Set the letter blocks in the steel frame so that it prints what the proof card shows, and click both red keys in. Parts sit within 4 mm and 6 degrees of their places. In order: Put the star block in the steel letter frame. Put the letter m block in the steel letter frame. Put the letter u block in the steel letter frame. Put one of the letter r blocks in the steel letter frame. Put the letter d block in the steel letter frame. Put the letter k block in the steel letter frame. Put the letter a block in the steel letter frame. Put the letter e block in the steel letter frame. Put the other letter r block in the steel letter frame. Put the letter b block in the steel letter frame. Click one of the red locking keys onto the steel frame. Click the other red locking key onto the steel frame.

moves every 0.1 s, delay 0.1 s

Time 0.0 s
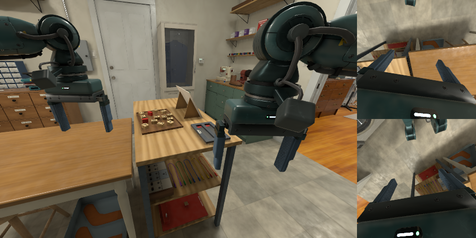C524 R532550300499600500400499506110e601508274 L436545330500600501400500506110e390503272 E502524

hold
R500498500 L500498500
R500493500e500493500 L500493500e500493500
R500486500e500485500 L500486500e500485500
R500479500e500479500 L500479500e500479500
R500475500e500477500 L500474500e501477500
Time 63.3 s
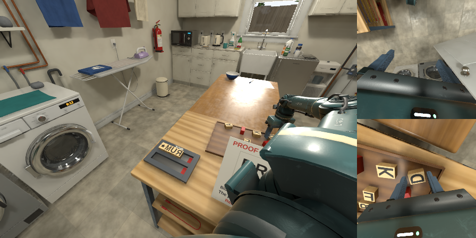C536 R625629380500600500600500504052e599548315 L382540263499600500422500437110e387498189 E460536

R500500500500500500460
R500501500500500500460
R500501500500500500460
hold
hold
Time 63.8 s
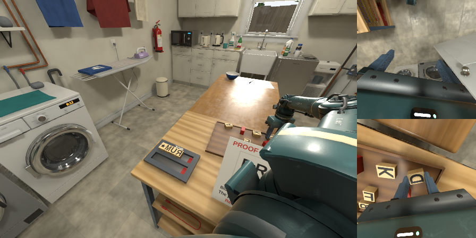C536 R625629380500600500600500504039e599548315 L382540263499600500422500437110e387498189 E460536

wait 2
R500495500e503497498
R499488500e505496494
R495479498500499501500e510496488
R488474497500498501500e512498483
R474478492500494500500
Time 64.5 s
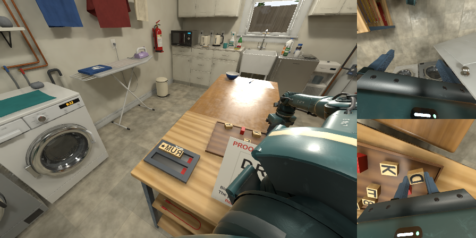C536 R625626380500600500600500504039e601547312 L382540263499600500422500437110e387498189 E460536

R457485488500490500500
R445493485500487500500
R438498483499485500500e508499484
R435501482499484501500e504501492
R434501482499484501500e501501498
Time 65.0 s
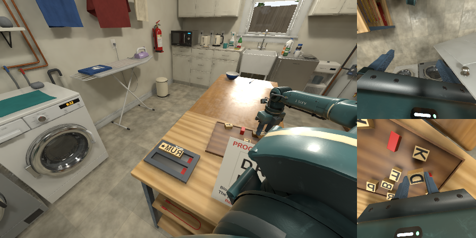C536 R602618374501600501597499523039e607546301 L382540263499600500422500437110e387498189 E460536

R434501482499484501500e498500504
R434501482499484501500e496500508
R435501482500484501500
R435501482500484501500
R435501482499485501500
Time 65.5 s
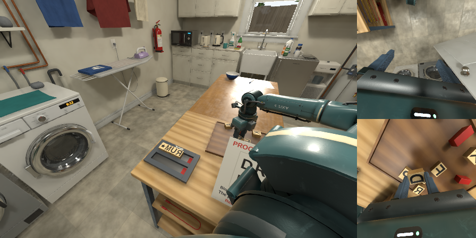C536 R568618365500600501587499550039e606546303 L382540263499600500422500437110e387498189 E460536

R435500482499485500500
R435500482500485500500
R435500481500484501500
R436501482499484501500
R438501483499485500500
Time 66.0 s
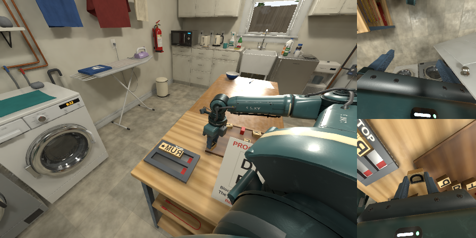C536 R534618356500600500570499572039e596545319 L382540263499600500422500437110e387498189 E460536

R445502485500487500500e461498532 Le500500500
R455504487500489501500
R470506492500493501500
R483508495500496501500
R492507498500498500500
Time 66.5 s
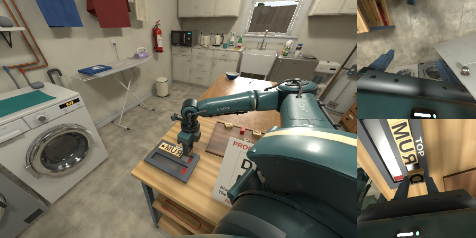C536 R509619350500600500553500585039e578545334 L382540263499600500422500437110e387498189 E460536

R497505499500499500500
hold
hold
hold
hold
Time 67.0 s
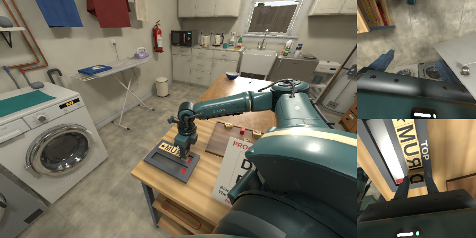C536 R506622349500600500551500586039e576546335 L382540263499600500422500437110e387498189 E460536

hold
R501499501
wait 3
R500505500
R501510500
R501513500
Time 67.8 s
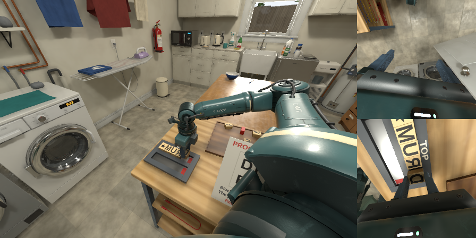C536 R506623349500600500551500586039e576546335 L382540263499600500422500437110e387498189 E460536

R500513500
R498511501
R497508502
R498504501
hold
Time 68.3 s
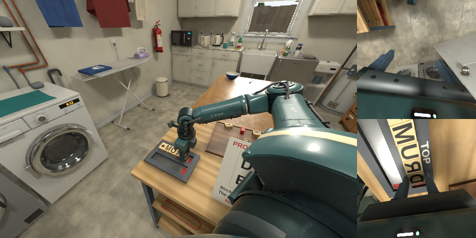C536 R506628350500600500551500586039e574548336 L382540263499600500422500437110e387498189 E460536

hold
R500500500500500500513
hold
hold
hold
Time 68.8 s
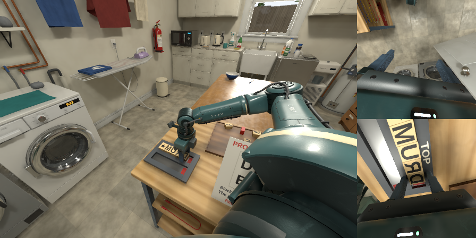C536 R506628350500600500551500586052e574548336 L382540263499600500422500437110e387498189 E460536

R500497500
R500491500
R503485502500502500500
R510481504500504500500
R522482509500508500500
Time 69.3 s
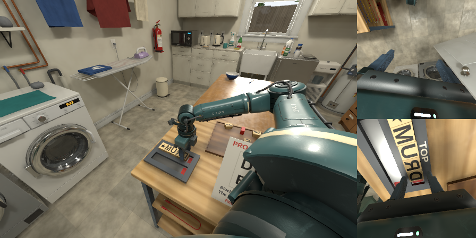C536 R507624350500600500552500585052e575547335 L382540263499600500422500437110e387498189 E460536

R538488514500514500500
R551493519500520500500
R558497522500523500500
R561500524500523500500
R562501524500523500500
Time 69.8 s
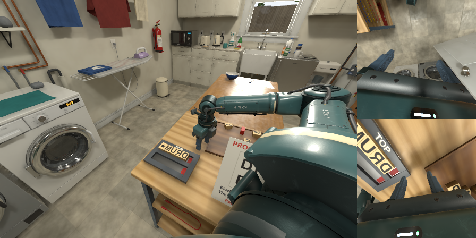C536 R530619359500600500576500565052e591546324 L382540263500600500422500437110e387498189 E460536

R561500523500524499500
R562500524500524499500e517501478
R562500524500523499500e513503480
R562500523500523500500e510502485
R562499523501524500500e506501489
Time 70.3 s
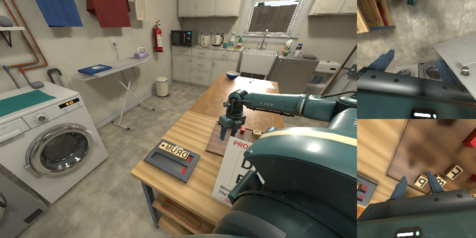C536 R562618370500600500596500528052e602545311 L382539263500600500422500437110e387498189 E460536

R561499524501524499500e503501495
R561500524500524499500
R560501523500523499500
R556501522501521499500
R548502519501519499500
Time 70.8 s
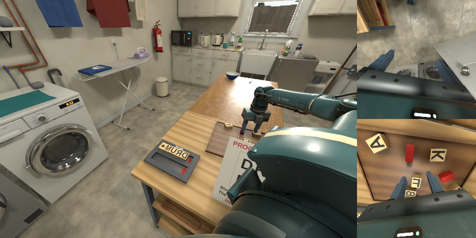C536 R592619381500600500599500489052e603546310 L382540263499600500422500437110e387498189 E460536

R536503515500514500500
R522506509500509500500
R511506505
R504503502
R501500501500500499500
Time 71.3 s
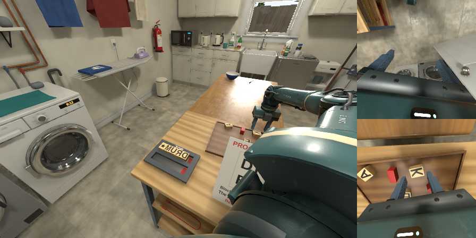C536 R609621387499600500594501467052e598546316 L382540263499600500422500437110e387498189 E460536

R500500500
hold
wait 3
R499501499
hold
hold
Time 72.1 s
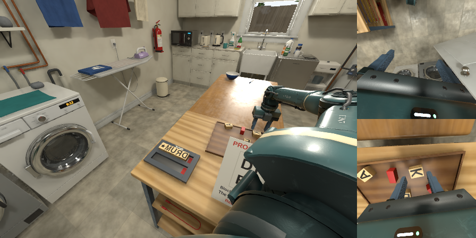C536 R609621387500600500594500467052e598546316 L382540263499600500422500437110e387498189 E460536

hold
R501503500
R501507500
R501513500
R500517501
R500516500
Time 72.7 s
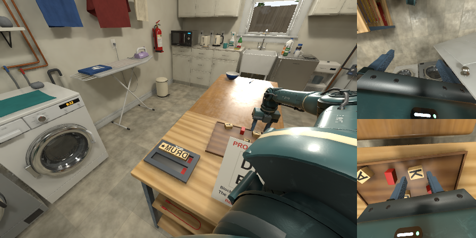C536 R609624387500600500594500467052e597546317 L382540263499600500422500437110e387498189 E460536

R500511500
hold
hold
R500500500
R500500500500500500460
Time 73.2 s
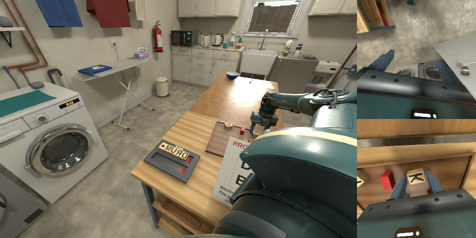C536 R609629387500600500594500467052e596547319 L382540263499600500422500437110e387498189 E460536

R500501500500500500460
R500501500500500500460
R500500500500500500460
hold
hold
hold
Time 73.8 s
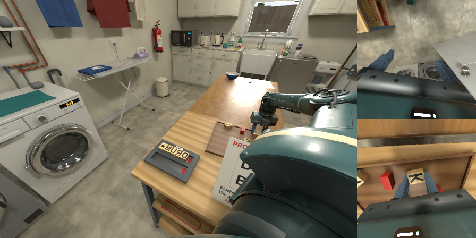C536 R609629387500600500594500467039e596547319 L382540263499600500422500437110e387498189 E460536

hold
R500494500
R499486500
R496478499500496500500
R490474497500490500500
R476477493500477500500
R461485489500463501500e510501485
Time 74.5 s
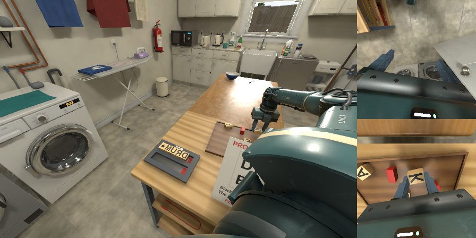C536 R607621386500600500596500473039e599546315 L382540263499600500422500437110e387498189 E460536

R451493487499454501500e507502489
R447498486499450500500e503503494
R446500485499449500500
R446501484499448501500
R446501484499448501500
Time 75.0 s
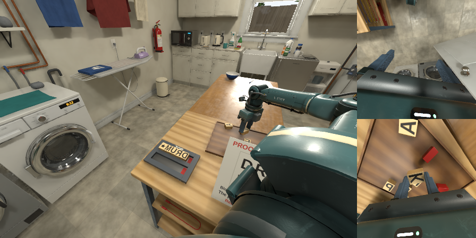C536 R585617381501600500590499543039e602546310 L382540263499600500422500437110e387498189 E460536

R446501485500449501500
R445500485500448501500
R446500485499448500500
R446500485499448500500
R446500485499449500500
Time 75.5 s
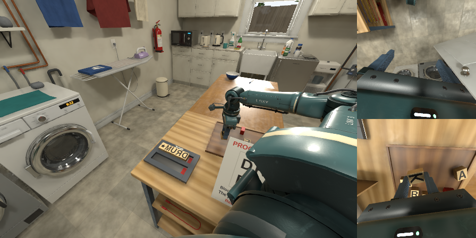C536 R554617373500600500509500600039e598545316 L382540263499600500422500437110e387498189 E460536

R446500485500448501500
R446500485500448501500
R447500484499449500500e473498525
R446500484499449500500e469496526
R446500485500448501500e465497526
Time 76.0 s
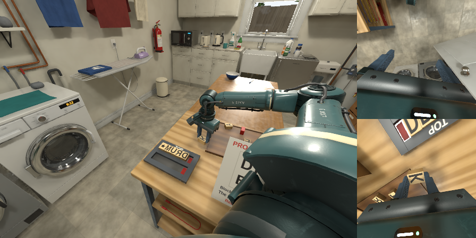C536 R526618365500600500425500567039e587546327 L382540263499600500422500437110e387498189 E460536

R446501485500448501500e463498523
R446500485500449500500e460498522
R446500485500448500500e456498520
R447500485499448500500e455499517
R448500485499449501500e454501515
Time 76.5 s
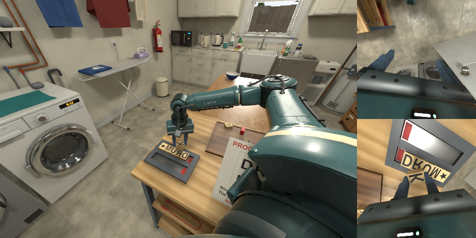C536 R497618358500600500402501479039e567544339 L382540263499600500422500437110e387498189 E460536

R452502486500454501500e456501511
R459505488500461501500
R472507492500473500500
R483507496500484500500
R493506499500493500500
